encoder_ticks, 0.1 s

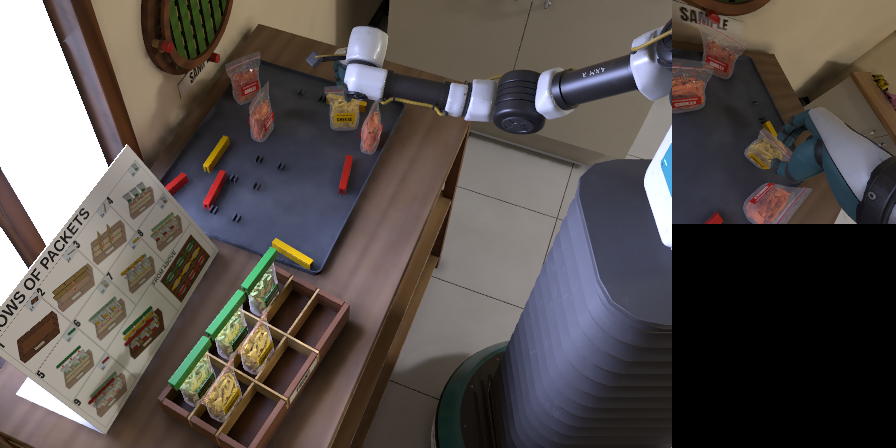R joints 34 22 58 -13 -79 67, 528 -524 922, 0 4 -100, 22 -97 -4, 28, tips 15 25 124, 23 69 125, 5 69 125, -10 40 66, -22 39 60. Torso joints 441. Base. Camera 555 639 2044, 0 -58 -82, -100 0 0
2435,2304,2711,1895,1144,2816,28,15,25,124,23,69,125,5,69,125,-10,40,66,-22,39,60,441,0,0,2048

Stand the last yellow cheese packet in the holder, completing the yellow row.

2435,2304,2711,1895,1144,2816,11,16,36,123,22,61,123,4,61,122,-10,40,66,-21,39,60,441,0,0,2048
